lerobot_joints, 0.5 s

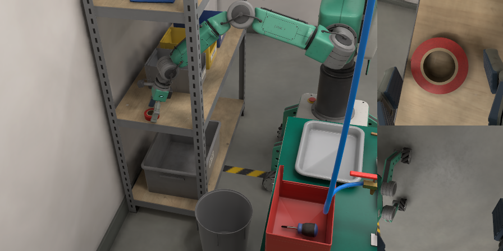R joints 138 65 50 117 109 86 -135, 417 -391 169, 0 0 -100, 0 -100 0, 116. L joints 112 -1 -31 67 41 -33 -10, 693 481 18, 33 18 -93, 47 -88 0, 90. Torso joints 31. Base. Camera -5 1826 1177, 29 -72 -64, -94 -33 -6
{"right_j1.pos": 137.6, "right_j2.pos": 64.6, "right_j3.pos": 50.4, "right_j4.pos": 117.1, "right_j5.pos": 108.6, "right_j6.pos": 85.9, "right_j7.pos": -134.9, "right_grip.pos": 100, "left_j1.pos": 112.0, "left_j2.pos": -1.3, "left_j3.pos": -30.8, "left_j4.pos": 66.6, "left_j5.pos": 41.2, "left_j6.pos": -32.6, "left_j7.pos": -9.9, "left_grip.pos": 78, "t1.pos": 31.4, "forward.pos": 0.0, "left.pos": 0.0, "turn_left.pos": 0.0}

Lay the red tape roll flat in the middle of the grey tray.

{"right_j1.pos": 137.6, "right_j2.pos": 64.6, "right_j3.pos": 50.4, "right_j4.pos": 117.1, "right_j5.pos": 108.6, "right_j6.pos": 85.9, "right_j7.pos": -134.9, "right_grip.pos": 100, "left_j1.pos": 111.9, "left_j2.pos": -1.3, "left_j3.pos": -30.9, "left_j4.pos": 66.4, "left_j5.pos": 41.1, "left_j6.pos": -32.7, "left_j7.pos": -9.8, "left_grip.pos": 44, "t1.pos": 31.4, "forward.pos": 0.0, "left.pos": 0.1, "turn_left.pos": 0.0}
